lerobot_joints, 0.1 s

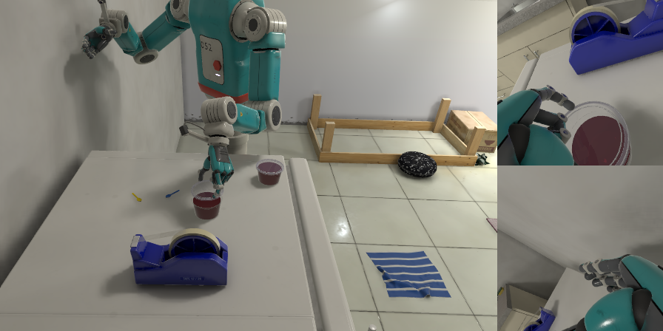R joints 21 46 -6 133 -118 48 -68, 354 -89 1129, 25 97 7, 91 -20 -37, 63, tips 10 -8 81, 14 69 82, 3 70 83, -8 70 80, -19 69 68. L joints 14 16 14 105 -8 -83 68, 370 308 911, 39 -14 -91, -27 -96 3, 38, tips 10 1 74, 10 -65 73, 4 -29 44, -7 -27 39, -14 -26 35. Torso joints 409. Camera 790 805 1371, -63 -57 -53, -69 72 4
{"right_j1.pos": 21.0, "right_j2.pos": 45.6, "right_j3.pos": -6.0, "right_j4.pos": 132.7, "right_j5.pos": -118.2, "right_j6.pos": 47.8, "right_j7.pos": -67.8, "right_grip.pos": 100, "right_thumb_x.pos": 9.8, "right_thumb_y.pos": -7.6, "right_thumb_z.pos": 81.3, "right_index_x.pos": 13.9, "right_index_y.pos": 69.4, "right_index_z.pos": 82.1, "right_middle_x.pos": 2.6, "right_middle_y.pos": 69.8, "right_middle_z.pos": 82.7, "right_ring_x.pos": -8.3, "right_ring_y.pos": 70.1, "right_ring_z.pos": 80.3, "right_little_x.pos": -18.6, "right_little_y.pos": 68.6, "right_little_z.pos": 67.6, "left_j1.pos": 14.5, "left_j2.pos": 15.6, "left_j3.pos": 13.8, "left_j4.pos": 105.3, "left_j5.pos": -8.4, "left_j6.pos": -83.5, "left_j7.pos": 68.3, "left_grip.pos": 60, "left_thumb_x.pos": 9.5, "left_thumb_y.pos": 1.1, "left_thumb_z.pos": 74.1, "left_index_x.pos": 10.3, "left_index_y.pos": -64.8, "left_index_z.pos": 73.4, "left_middle_x.pos": 4.4, "left_middle_y.pos": -28.7, "left_middle_z.pos": 44.1, "left_ring_x.pos": -6.5, "left_ring_y.pos": -26.9, "left_ring_z.pos": 39.0, "left_little_x.pos": -14.0, "left_little_y.pos": -26.4, "left_little_z.pos": 35.4, "t1.pos": 408.6}

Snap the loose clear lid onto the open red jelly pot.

{"right_j1.pos": 21.0, "right_j2.pos": 45.6, "right_j3.pos": -6.0, "right_j4.pos": 132.7, "right_j5.pos": -118.2, "right_j6.pos": 47.8, "right_j7.pos": -67.8, "right_grip.pos": 100, "right_thumb_x.pos": 9.8, "right_thumb_y.pos": -7.6, "right_thumb_z.pos": 81.3, "right_index_x.pos": 13.9, "right_index_y.pos": 69.4, "right_index_z.pos": 82.1, "right_middle_x.pos": 2.6, "right_middle_y.pos": 69.8, "right_middle_z.pos": 82.7, "right_ring_x.pos": -8.3, "right_ring_y.pos": 70.0, "right_ring_z.pos": 80.3, "right_little_x.pos": -18.6, "right_little_y.pos": 68.6, "right_little_z.pos": 67.6, "left_j1.pos": 14.3, "left_j2.pos": 15.7, "left_j3.pos": 14.0, "left_j4.pos": 104.9, "left_j5.pos": -8.3, "left_j6.pos": -83.0, "left_j7.pos": 68.2, "left_grip.pos": 37, "left_thumb_x.pos": 8.7, "left_thumb_y.pos": -5.6, "left_thumb_z.pos": 73.3, "left_index_x.pos": 10.3, "left_index_y.pos": -54.6, "left_index_z.pos": 73.4, "left_middle_x.pos": 4.4, "left_middle_y.pos": -28.7, "left_middle_z.pos": 44.0, "left_ring_x.pos": -6.6, "left_ring_y.pos": -27.1, "left_ring_z.pos": 38.8, "left_little_x.pos": -13.6, "left_little_y.pos": -26.4, "left_little_z.pos": 35.3, "t1.pos": 408.6}
